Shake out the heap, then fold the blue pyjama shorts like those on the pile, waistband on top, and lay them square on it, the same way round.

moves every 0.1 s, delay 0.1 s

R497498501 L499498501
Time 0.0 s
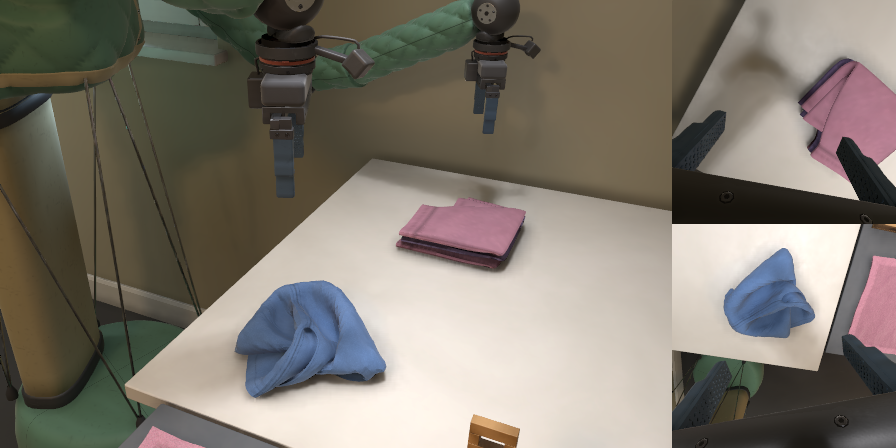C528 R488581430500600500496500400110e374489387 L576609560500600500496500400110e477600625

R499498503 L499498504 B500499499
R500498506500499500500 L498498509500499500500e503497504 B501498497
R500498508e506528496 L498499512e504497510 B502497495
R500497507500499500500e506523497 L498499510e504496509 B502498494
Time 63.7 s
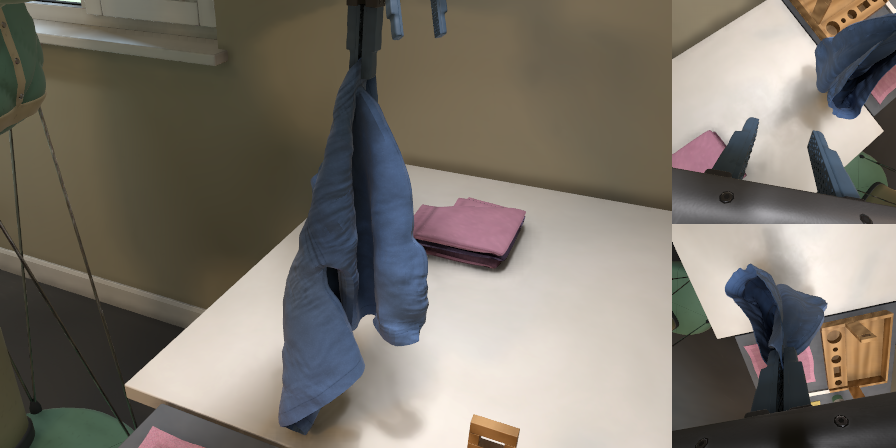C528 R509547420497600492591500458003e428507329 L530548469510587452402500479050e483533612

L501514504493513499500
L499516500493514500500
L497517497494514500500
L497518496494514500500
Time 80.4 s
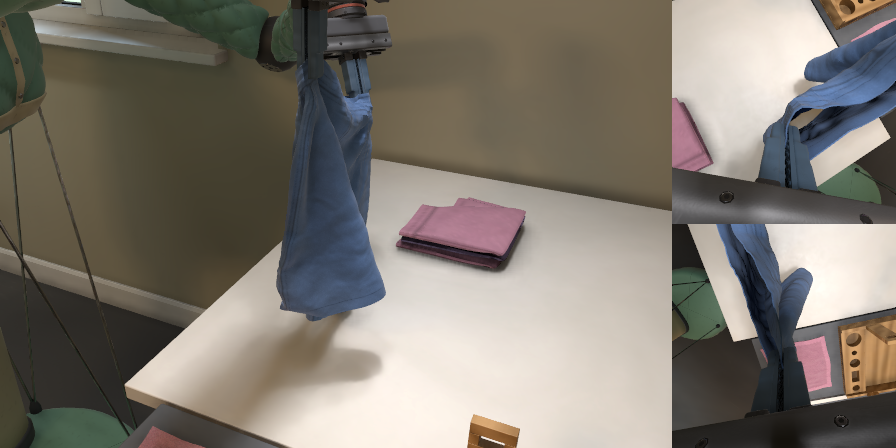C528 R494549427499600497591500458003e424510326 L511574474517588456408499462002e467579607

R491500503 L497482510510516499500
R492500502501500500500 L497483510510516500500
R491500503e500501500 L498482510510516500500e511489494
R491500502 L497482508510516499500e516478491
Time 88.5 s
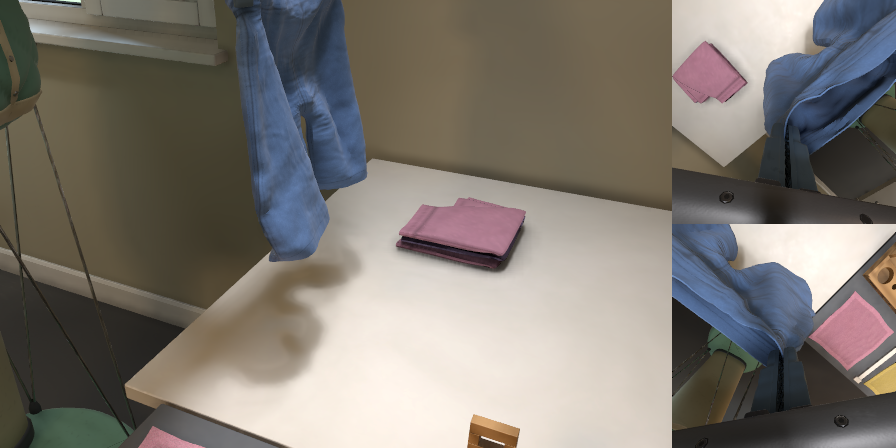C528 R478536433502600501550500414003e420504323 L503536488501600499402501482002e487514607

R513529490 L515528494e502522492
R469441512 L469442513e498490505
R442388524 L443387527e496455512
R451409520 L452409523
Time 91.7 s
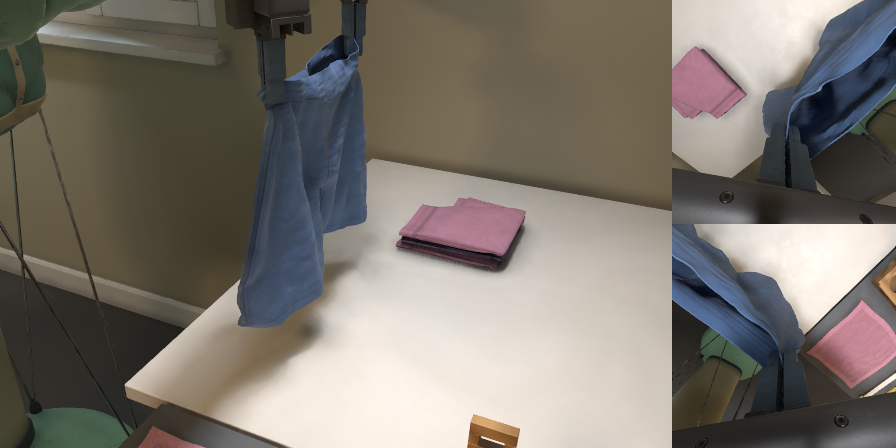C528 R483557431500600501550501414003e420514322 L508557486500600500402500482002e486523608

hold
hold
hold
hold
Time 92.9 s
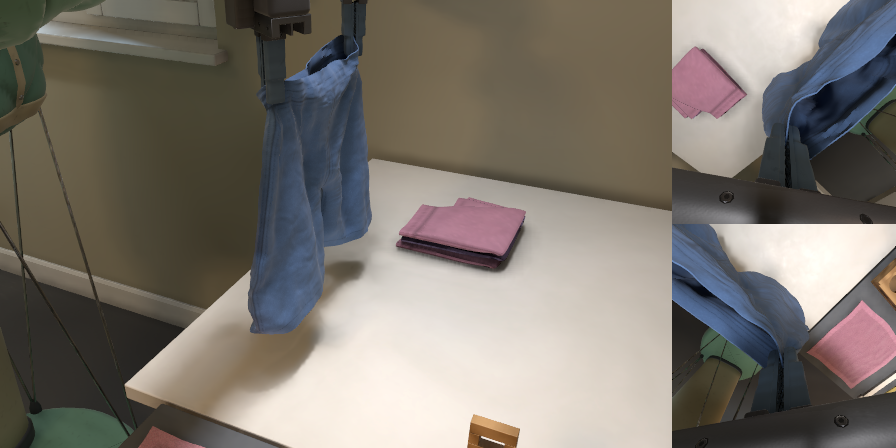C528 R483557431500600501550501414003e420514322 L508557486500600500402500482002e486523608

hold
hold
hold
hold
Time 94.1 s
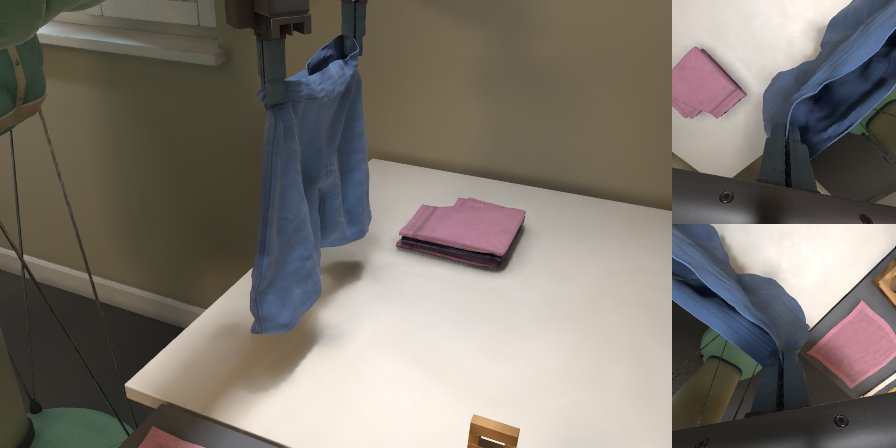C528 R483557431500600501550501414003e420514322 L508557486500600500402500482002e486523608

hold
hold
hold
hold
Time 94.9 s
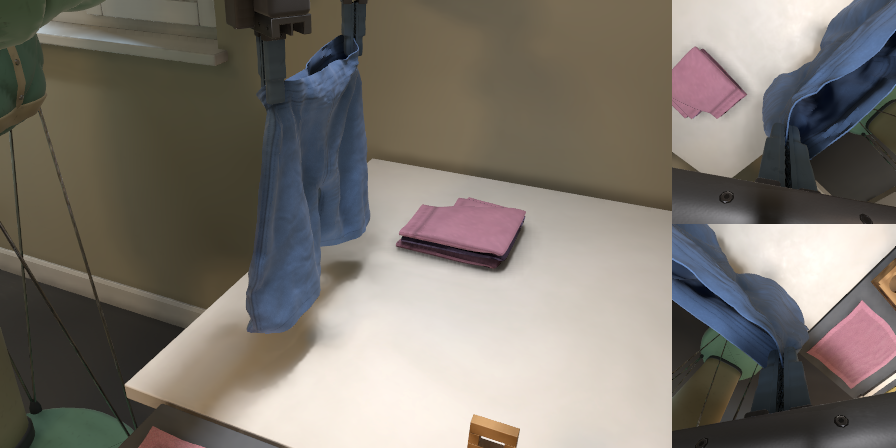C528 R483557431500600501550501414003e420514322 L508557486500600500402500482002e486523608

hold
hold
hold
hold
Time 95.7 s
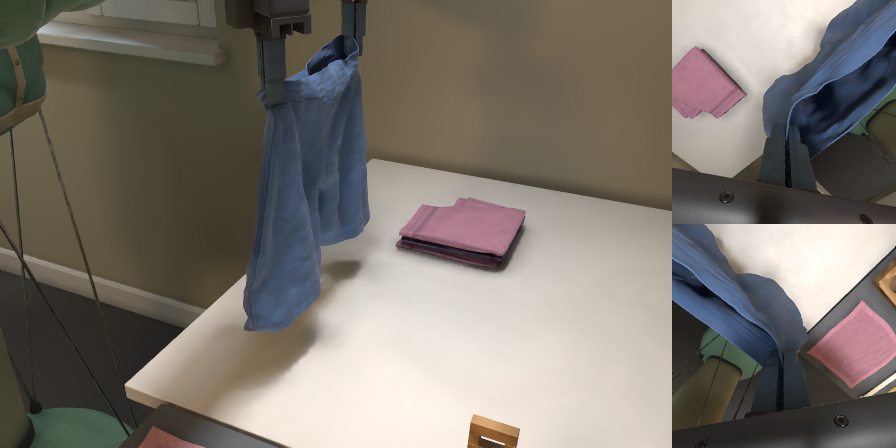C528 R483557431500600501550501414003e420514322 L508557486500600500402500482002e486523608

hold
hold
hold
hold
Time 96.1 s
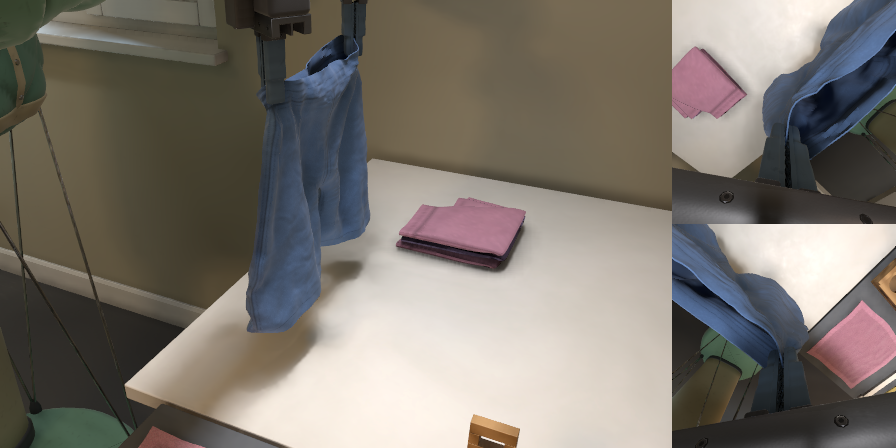C528 R483557431500600501550501414003e420514322 L508557486500600500402500482002e486523608

hold
hold
hold
hold
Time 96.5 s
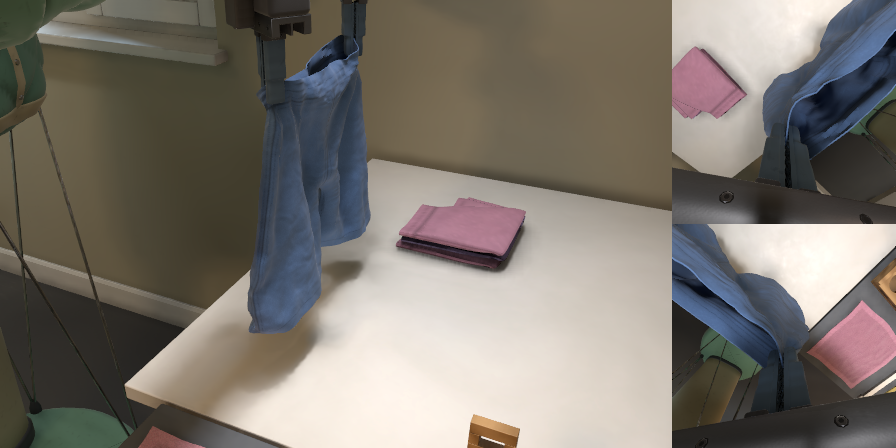C528 R483557431500600501550501414003e420514322 L508557486500600500402500482002e486523608

hold
hold
hold
hold
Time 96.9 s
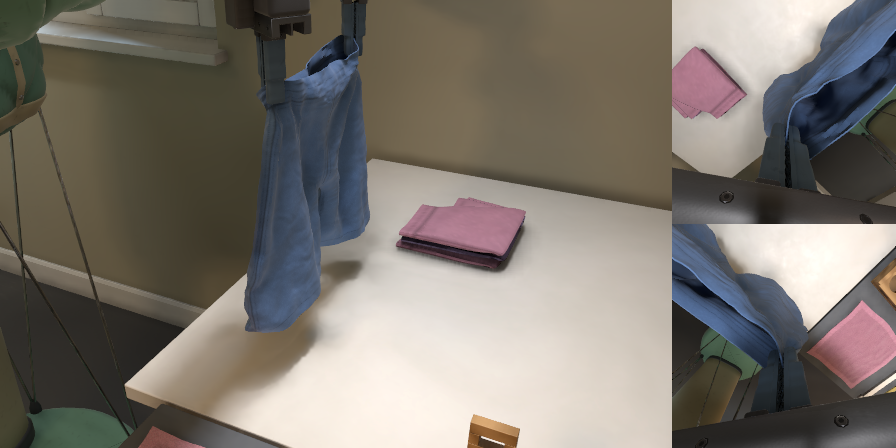C528 R483557431500600501550501414003e420514322 L508557486500600500402500482002e486523608

hold
hold
hold
hold
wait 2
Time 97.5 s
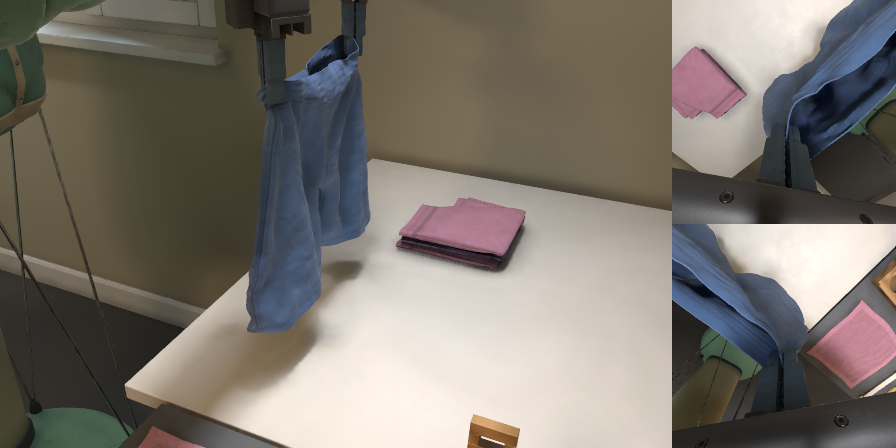C528 R483557431500600501550501414003e420514322 L508557486500600500402500482002e486523608

hold
hold
hold
hold
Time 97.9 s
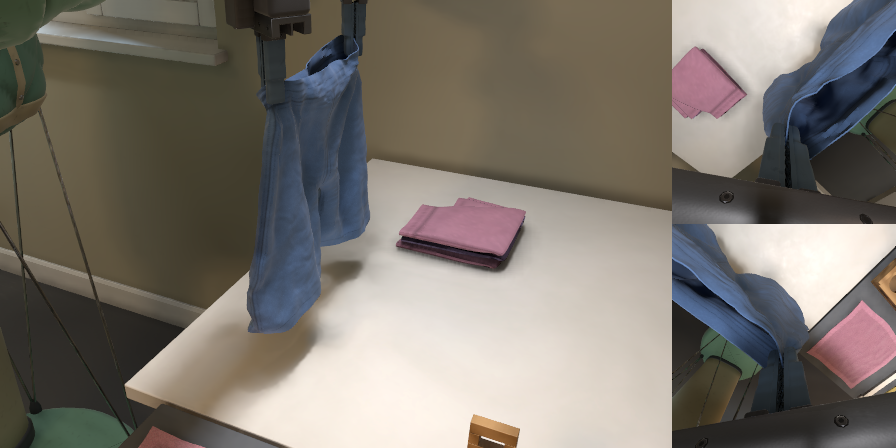C528 R483557431500600501550501414003e420514322 L508557486500600500402500482002e486523608

hold
hold
hold
hold
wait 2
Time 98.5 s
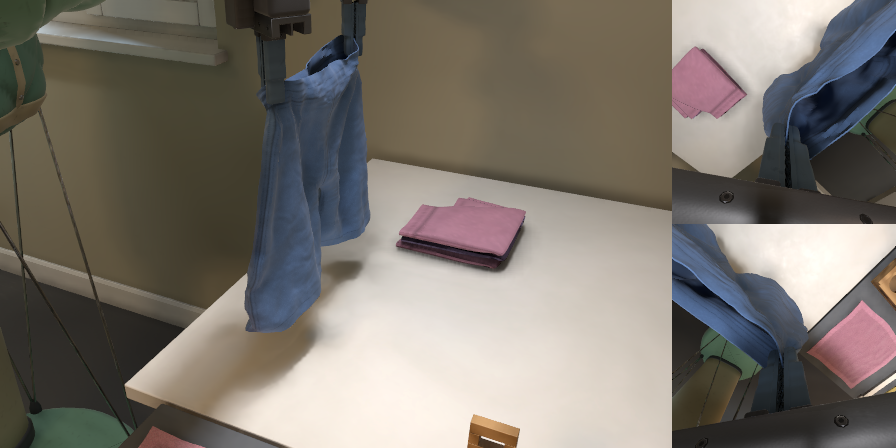C528 R483557431500600501550501414003e420514322 L508557486500600500402500482002e486523608

hold
R496499499 L497499501
R483502502500500503500 L485502505501500503500
R469505506501500505500 L471505510503500505500
R461509509502500507500 L463508513503500506500
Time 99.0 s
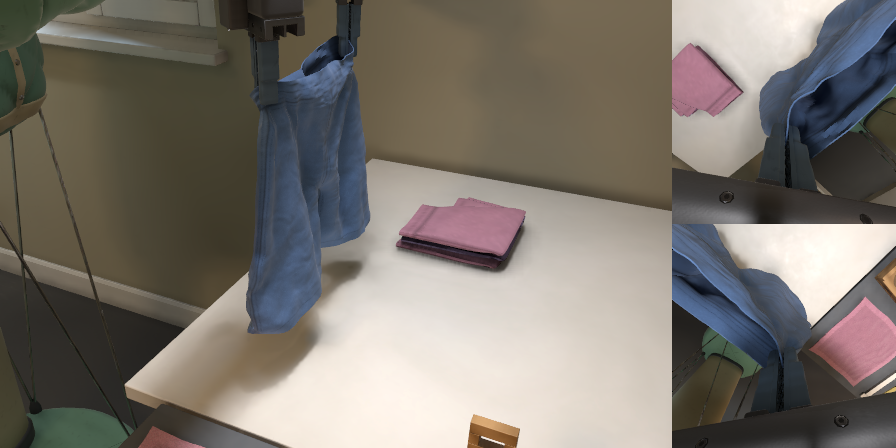C528 R480558432498600502550502414003e419515322 L504558487497600500402497482002e486523609

R460510510503500507500e496510498 L462510514503500506500
R462512511503499507500 L463512515503499507500
R462514512502499508500 L464515516504500508500
R464517513502499509500 L466517516504500508500
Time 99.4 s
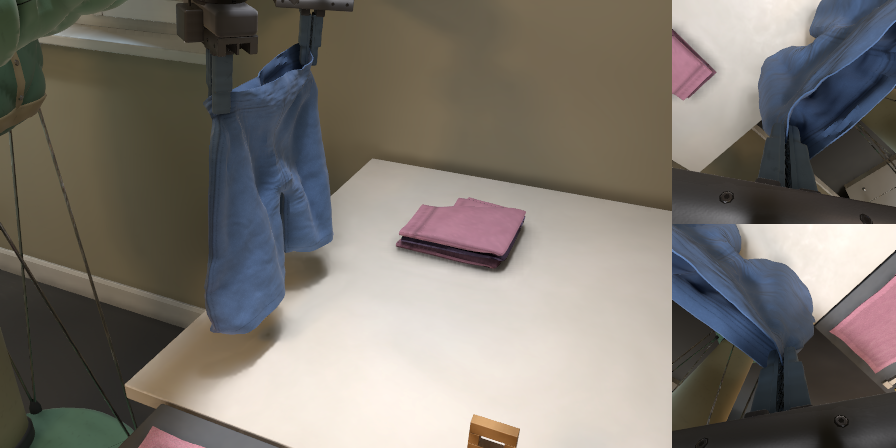C528 R464563437489599506550511414003e417518320 L489562492489599504402490481002e483526613

R466519513503500509500 L468519516504500508500e493510509
R467521513503500508500 L468521516504500508500e493510508
R471522510502499507500 L472522513504500508500
R487527503501499505500 L489526506
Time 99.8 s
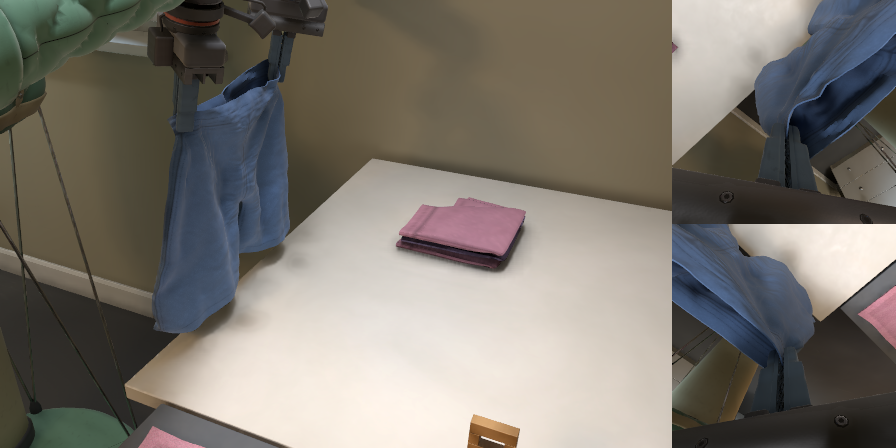C528 R452571443479597511548520415003e417525320 L476571498478597510404480481002e480530617

R506531495 L509530498
R518532489 L520532493
R520532488 L522532491
R521532488e499512501 L522532490500500500500
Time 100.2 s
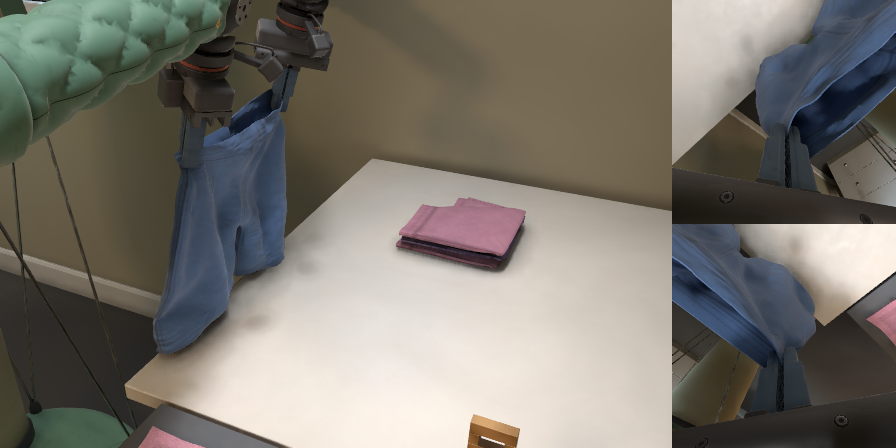C528 R455583442475596512547523415003e416532321 L480583497475596511405477480002e480536616

R520531488499499501500 L521530491
R520531487 L522530491
R521530487 L522530490500500500500
R522530486500500500500 L523530490
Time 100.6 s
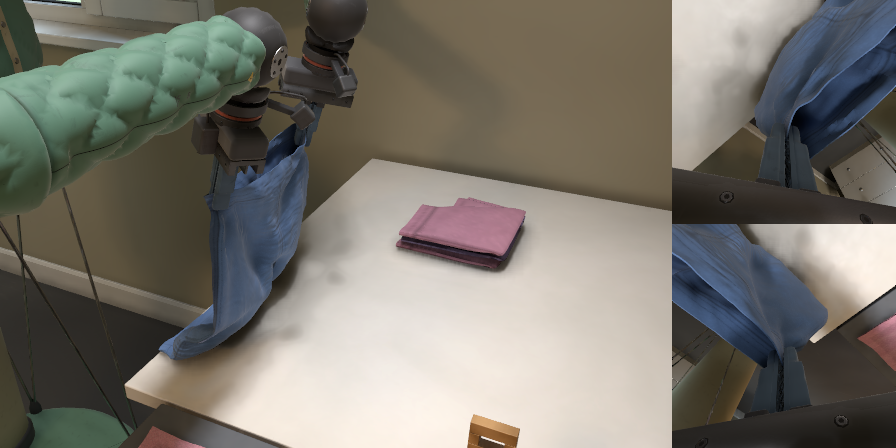C528 R465597437474596512547524415003e415539322 L490598492474596511405476480002e482543610

R522530486 L524530490e507512481
R523530486 L524530489
R523529486499499500500 L525528489500500500500
R524529486499499501500 L525528489
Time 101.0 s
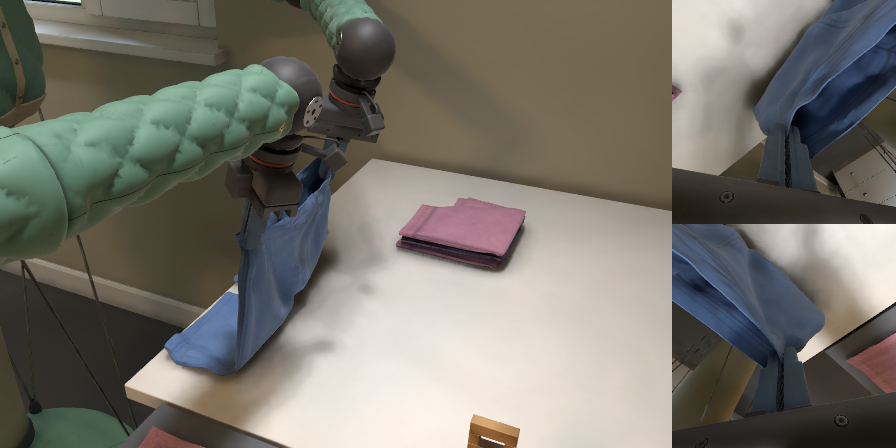C528 R474608433474596513547525415003e415543323 L499608488473596511405476480002e483546605

R524527486e509509510 L526527490
R525527486e510508511 L526527489501500500500
R525527485 L527527489
R526527484 L527527488
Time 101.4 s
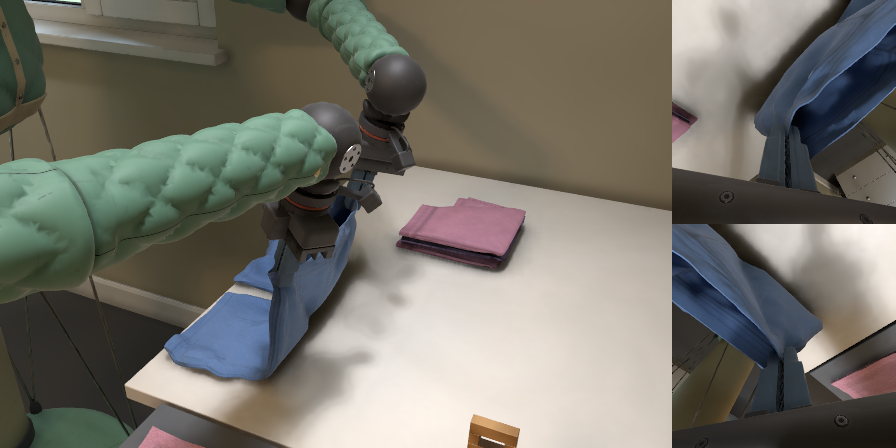C528 R485620428473595513547525415003e417547326 L509620483472595512405475480002e486551598

R526525485 L527526489
R526524485499500501500 L527524488
R527524484 L529524488500500500500
R528524484500499501500 L529524488e508509465
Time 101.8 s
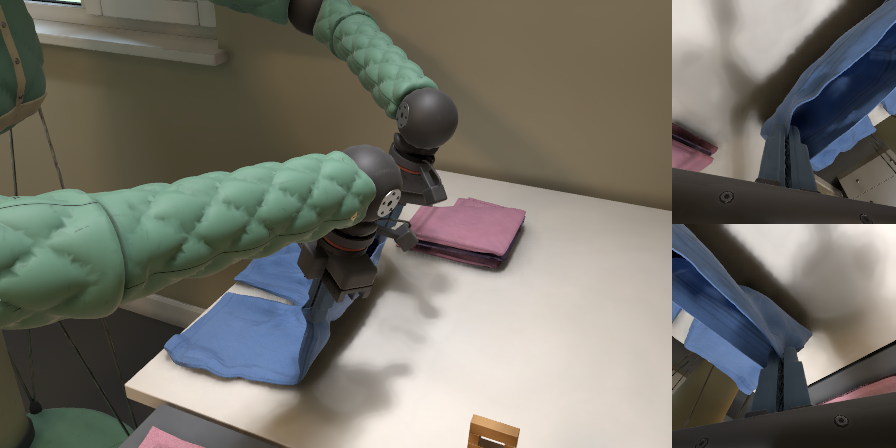C528 R496630423472595514546526415003e420551330 L521630478472595512405475480002e488555588

R528523484 L529524488501500500500
R528522484e517508520 L529522488501500500500
R528521484499500501500e519508522 L529522488501501501500
R529520483500500502500 L530520488
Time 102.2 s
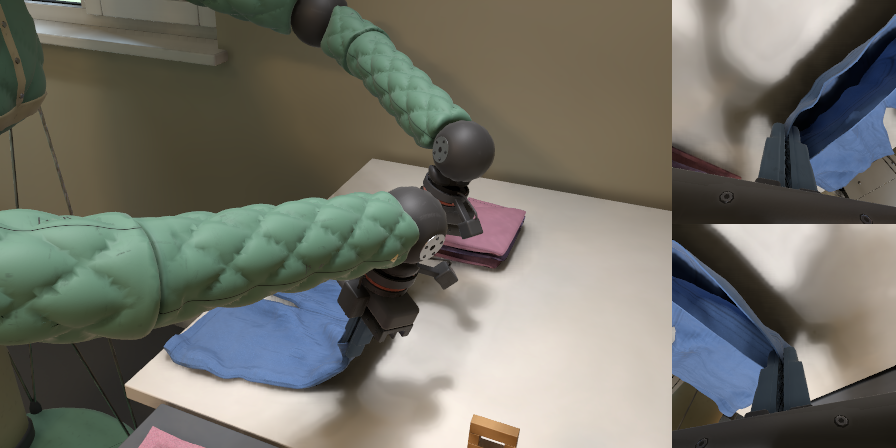C528 R508640417471595514547527416003e424555335 L533640472470594513406473480002e490558576

R530519484 L531519487500500501500
R531517483500499501500 L532517487501500501500
R531514483500499502500 L532516487501500501500
R532513482 L533513486501500501500
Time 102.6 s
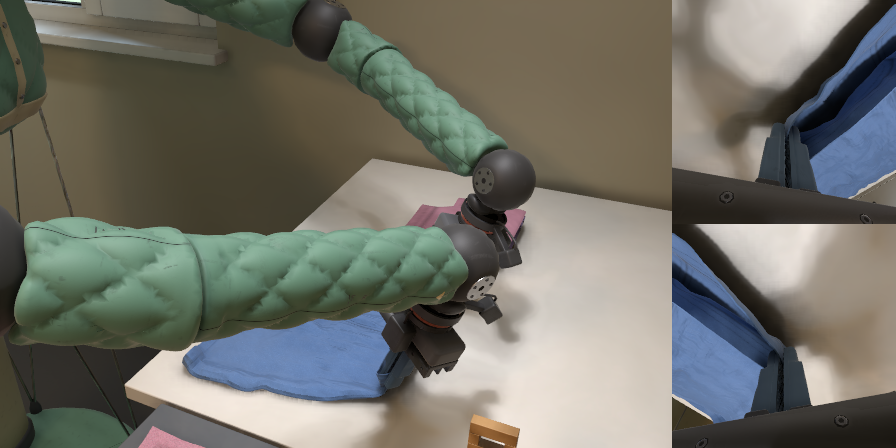C528 R522649411468593516546530416003e432559346 L547648466467593514407470480002e492562557

R530511483499500502500e525505536 L532511487501500501500
R518506488 L520506493
L507502499501500500500
R499499497
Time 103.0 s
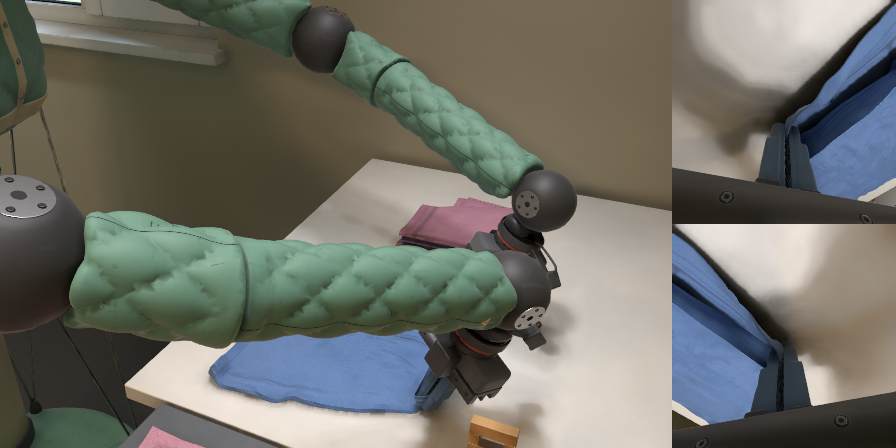C528 R531652407466592516545531416003e437559352 L556652462466593515407469480002e493562545

L499499502
hold
hold
hold
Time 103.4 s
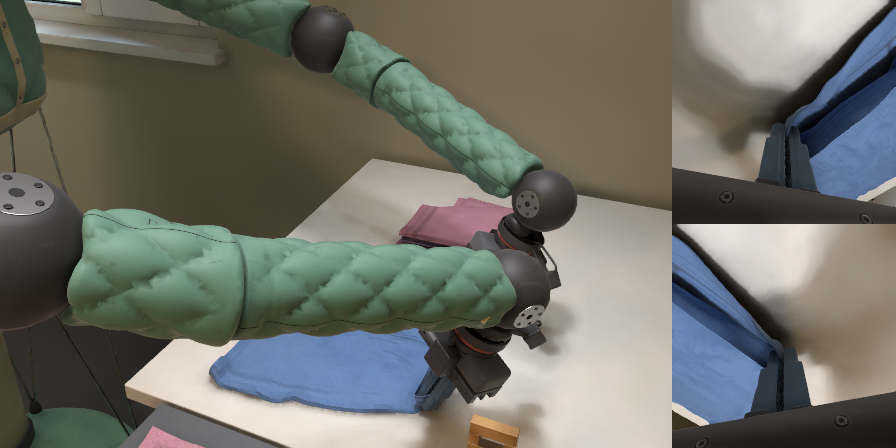C528 R531651407466593516545531416003e437559352 L556651462466593515407469479002e493562544

R498501498500499500507 L500501502500500500510
R498501498500499500514 L499501503500500499515
R499501498499500500500 L499502502
L499501500500500500500
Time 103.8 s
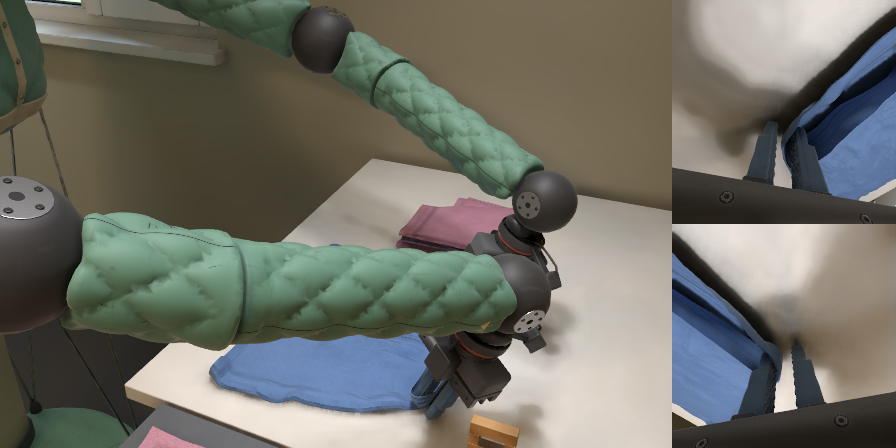C528 R531652406466593516545531416017e437559352 L556652462466593515407469479017e493563544

R501499500 L500500499
R502497499 L501497500
R504493498 L504493498
R507488497 L507488497
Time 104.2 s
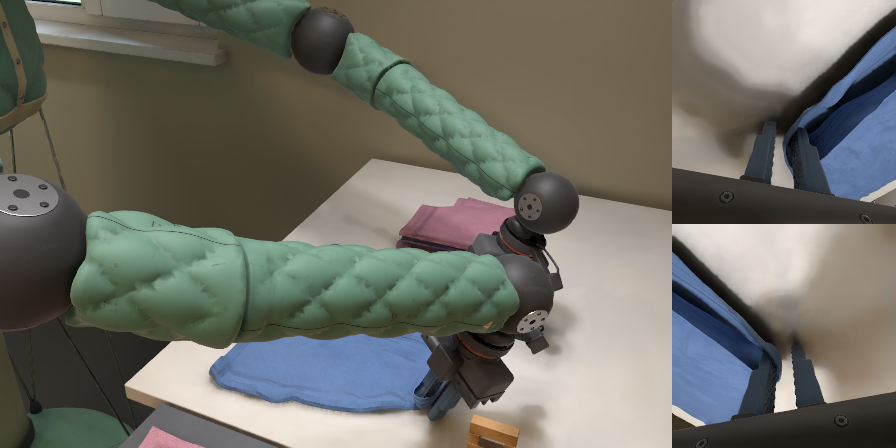C528 R532652405466593516545531416017e438559353 L558652461466593515407469479017e493562543

R509485496 L509485496e502492473
R510482496 L509482496
R508478496 L508477496
R505476497 L504477498
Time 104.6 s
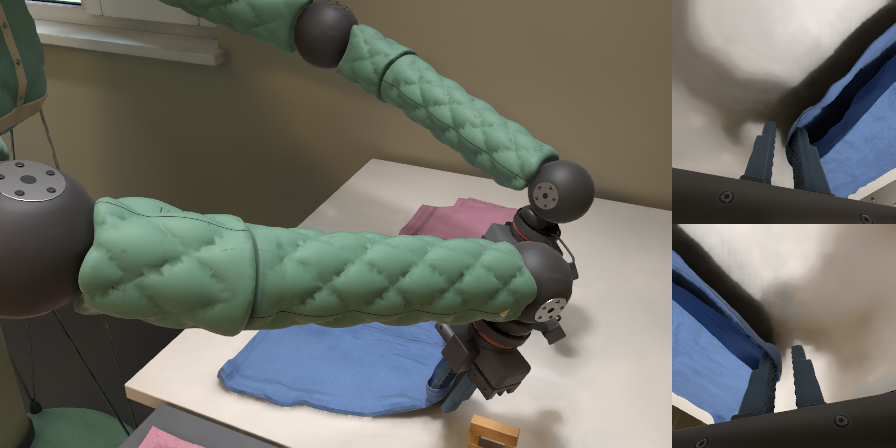C528 R537645404466593516545531416017e440556354 L562645460466593515407469479017e494558540

R502484499 L502484499
R499493501 L500493500
R499498501
hold
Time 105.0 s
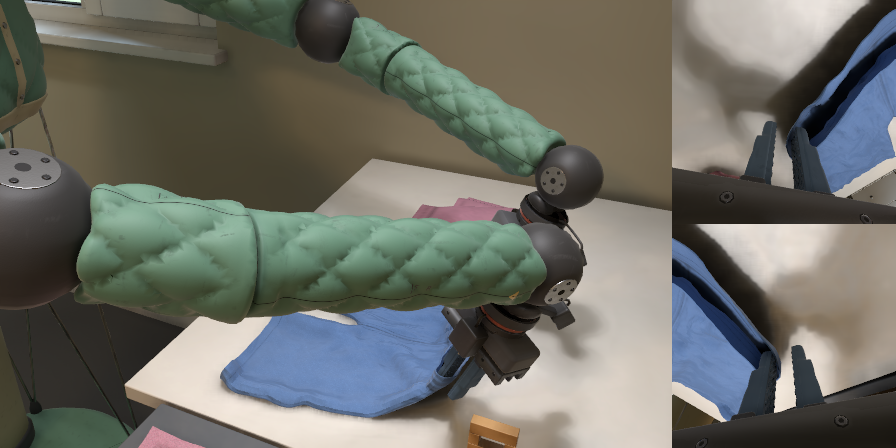C528 R537641403466593516545531416017e440554353 L562641459466593515407469479017e495557540

hold
hold
R499498502
hold
R499498502
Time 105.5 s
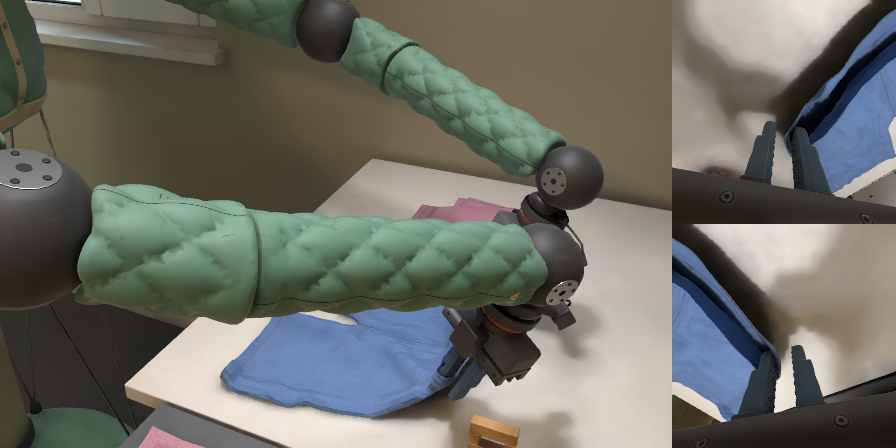C528 R537641403466593516545531416017e440554353 L563641459466593515407469479017e495557540

hold
hold
R496491501496503497503 L496488502500498494504
R493485501491506494506e501490495 L492477504500495489510
R492480501488508493500e499485492 L489470506500493486500
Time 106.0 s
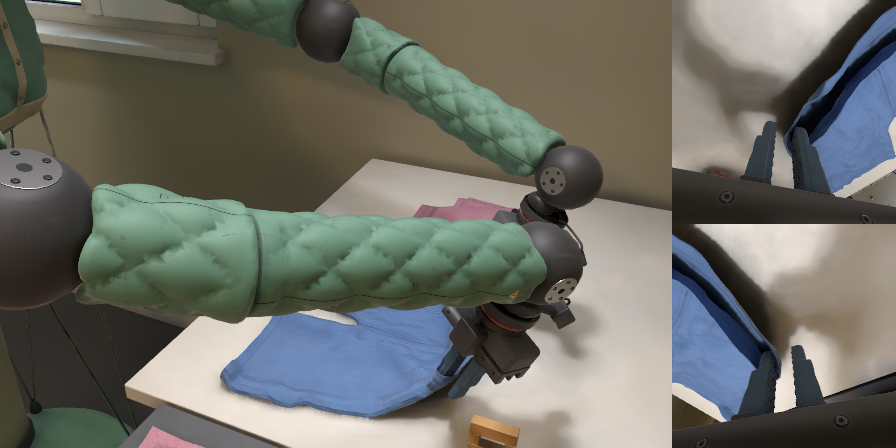C528 R537641404467593515544529415017e439554352 L562640459468593515407471478017e495556542

R492481502488509493504e502487496 L487471506500493486511
R493485501489508493500 L487474505500494487500
R494487500490509493504 L486476505500494488504
R494490501492510494500 L480477505500492491500e500492519
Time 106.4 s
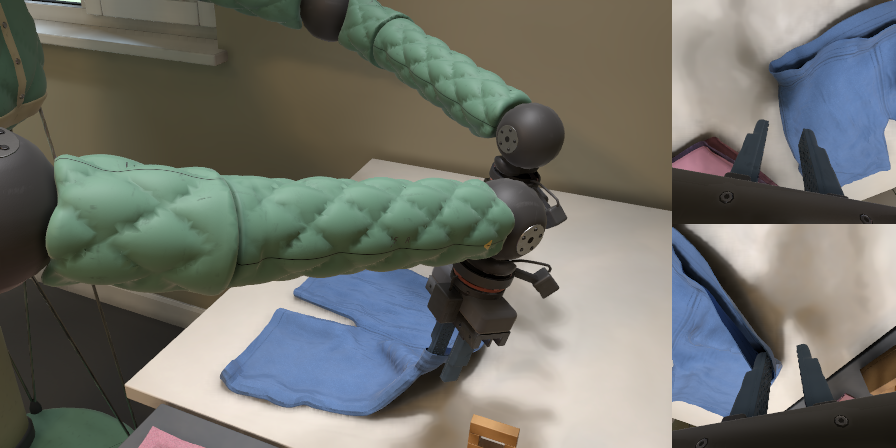C528 R534634404478598502536509407027e437546345 L558629461486598513405491470031e496550559

R494492502495512495504 L475476506500490494503
R493493502497514496500 L470475506499489497500
R492493502499515496504 L465474505499488499503
R492493503500514497500 L461476504499488500500
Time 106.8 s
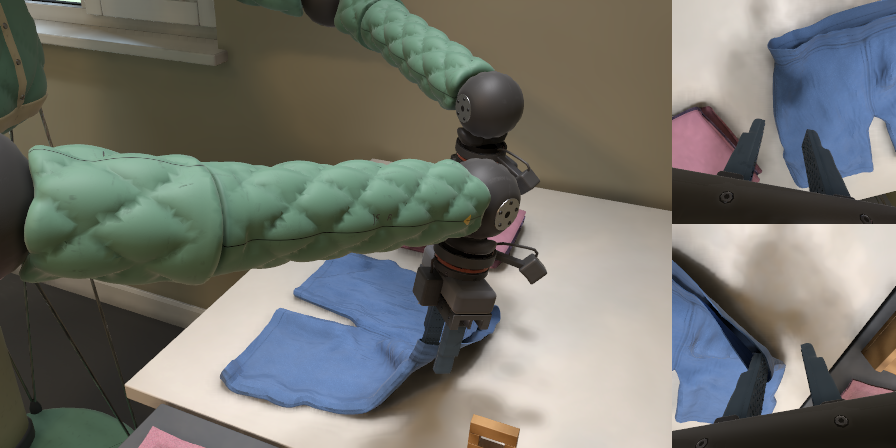C528 R532631404485599496519499402035e434544341 L548620463495599512410501457038e495547570

R493494502500513497503 L460477503499488500503e497500512
R494494503500513497500 L459479503499489500500e497499512
R494495502500513497503 L459481502500490500500e498499508
R495496503500512497500 L457483501500490500500
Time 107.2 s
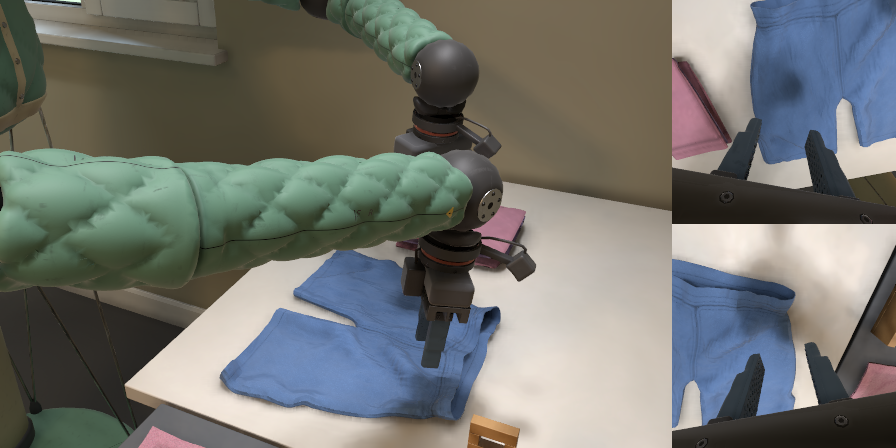C528 R529629405490599498500498400042e431545338 L532611465494599509418501443044e494545579

R495497501500511497503 L457484501499490500504
R495497501500511497500e501501501 L457485501499491501500
R495497501500511498503e501500501 L457486501499491501503
R497496502500510498500e500504502 L456487500500491500500
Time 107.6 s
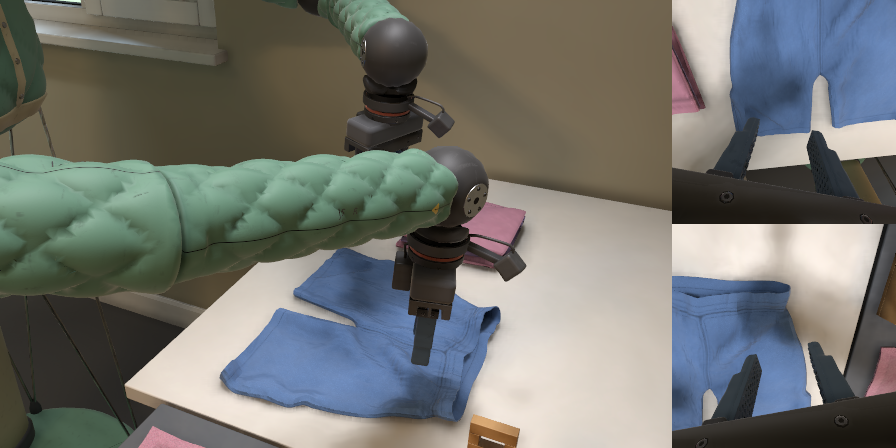C528 R527628406494600499483498401048e429545335 L515604465494600507427500432048e492546585

R497497502500510497500e499508502 L455488500500492500500
R497498501500509497500 L455489499500492500500
R496498501500509498505 L456490499499492500504
R497498501500509498500 L455491500499492500500e499504498
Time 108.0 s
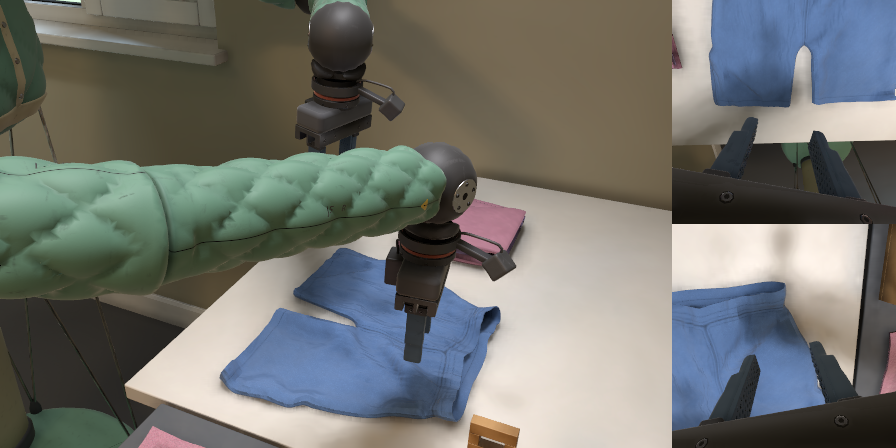C528 R526627407498600500467499405056e426545334 L494599465493600506437500422055e490547588

R498498501500508498500 L459492501500493500500
R498498500500505499500 L474494500
L489497500
hold
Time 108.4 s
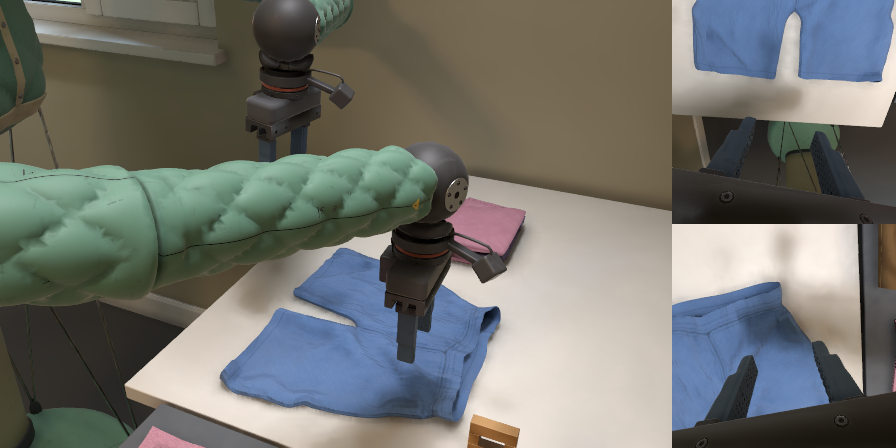C528 R526627407500600500459500409056e426546333 L481597465493600505443500418055e490548588

R500499501
hold
hold
R501499498500500499497 L493505484499499499497
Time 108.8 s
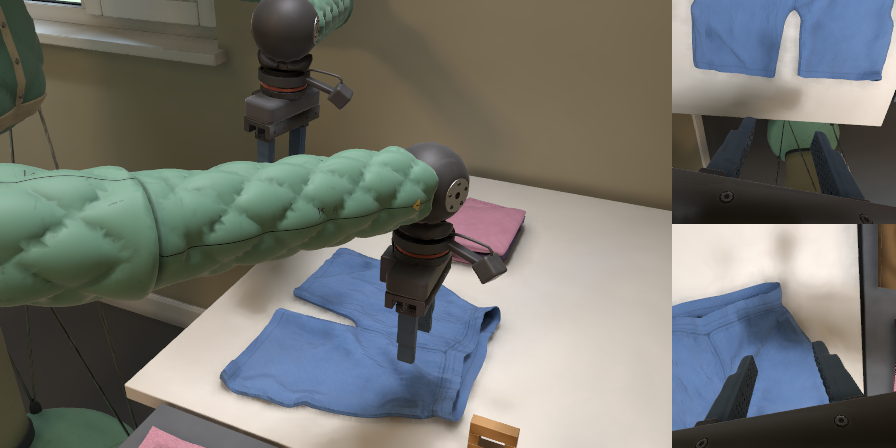C528 R526627407499600500459500409056e426546333 L481597465493600505443500418055e490548588

R504500496500500499496 L487512467499497499496
R506502494 L484518458500497498500
R506503495501500500500 L486520459501497498500
R506505495 L486522462500497498500
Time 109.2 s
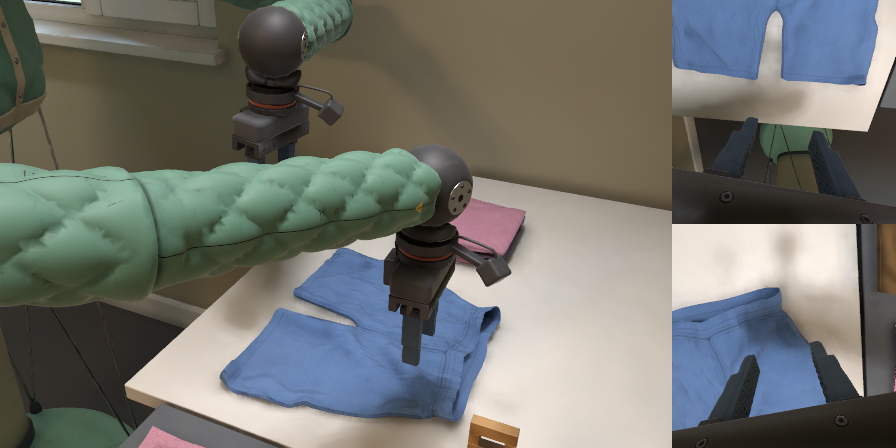C528 R528628405500600500459500409052e426546333 L478601455494600505446501416051e492552577

R505506496501500499495e506503507 L487523465499497498495
R505508497e506505508 L486526466499497498500
R505509496501500499500 L488528468500496498500
R506512496 L488531469500496497500e496518465
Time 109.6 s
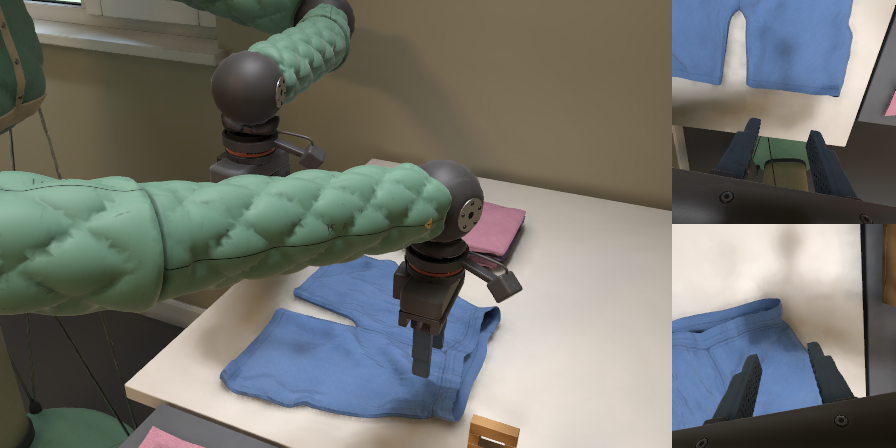C528 R530631403501600502459502409047e426547334 L473612439496600505449502414046e493560561

R506513496501501499496 L489533472499497497495e495517469
R506515498 L490534474499497497500
R506516498501500499497 L491536477500496498500
R506517499 L490538479500496498500
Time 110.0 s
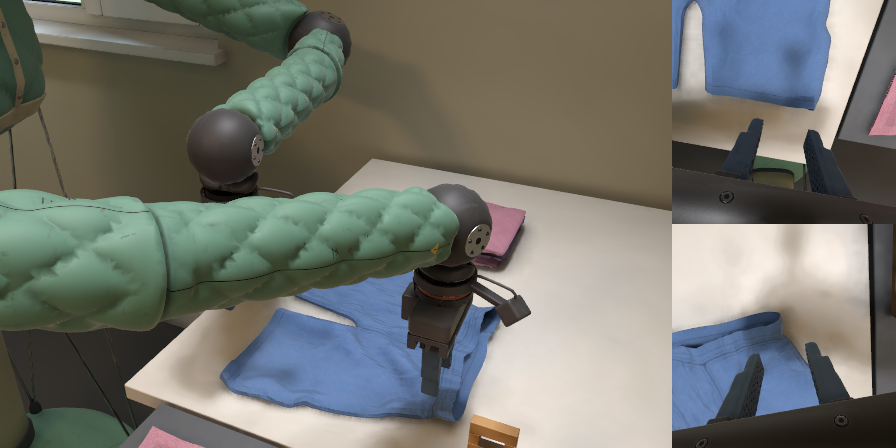C528 R533637401502600504458504409043e427550335 L468626427500600505454504411041e491567548

R506519498 L491540482499496498500
R505522499 L493541487e489520485
R504524499 L495541490499499499497
R502520499 L497531496500500499497
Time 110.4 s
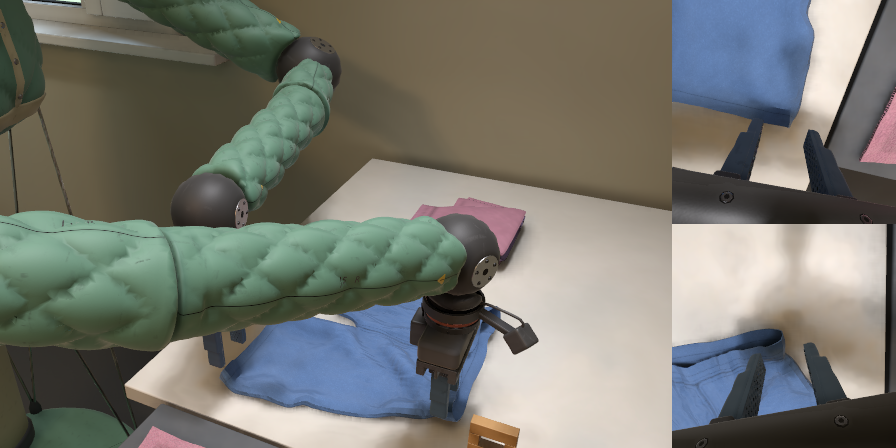C528 R536646400502600504458505409040e428555339 L465643419501600505458505409041e486576539

R500515501e505509511 L498519499
R499511501 L499511501
R499508501 L499508501
L499505501
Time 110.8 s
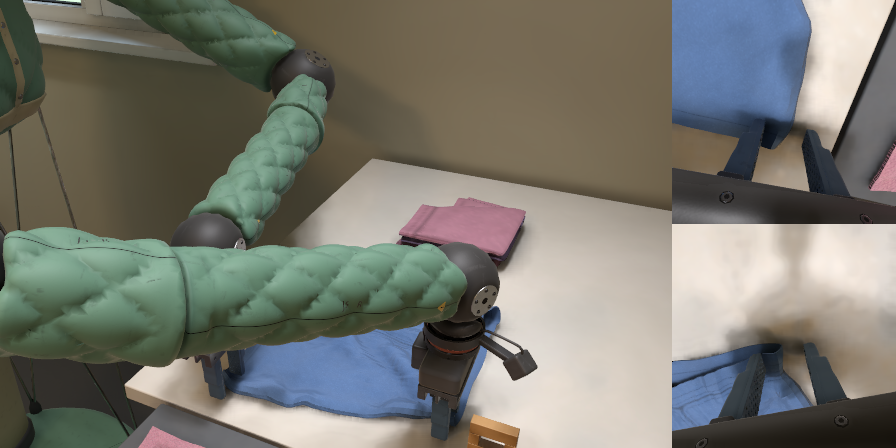C528 R536653400502600504458505409040e428558341 L465653417502600505459505409038e484580538

hold
R499501501500500500500
hold
R499501501500500500493 L500500501500500500493
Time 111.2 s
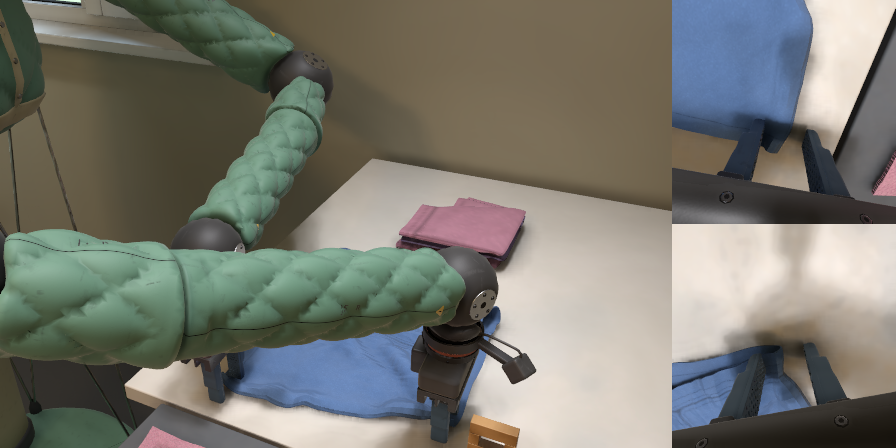C528 R536654400502600505458505409039e428559341 L464654417502600505458505409038e483581537

R500501502 L501500503
R500501503500500500485 L501500504500500500491
R501501504 L501500505
R500501504499500501492 L501500504499500500493
